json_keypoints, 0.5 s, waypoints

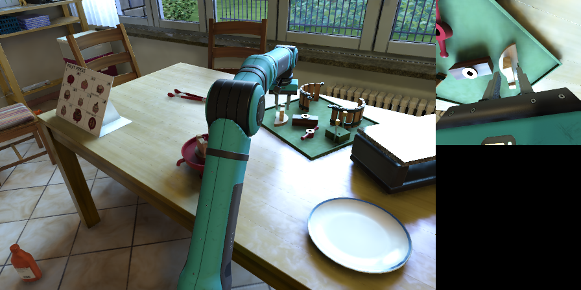R 819 520 866, 13 12 -98, -68 73 0, 34. Camera -28 -317 1431, 44 72 -54, 83 -56 -6
{"arm": {"points": [802.9, 505.5, 984.4, 837.0, 500.2, 866.4, 800.3, 539.5, 866.2]}}

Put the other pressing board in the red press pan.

{"arm": {"points": [803.5, 504.2, 960.2, 836.8, 499.3, 841.9, 800.1, 538.5, 842.1]}}
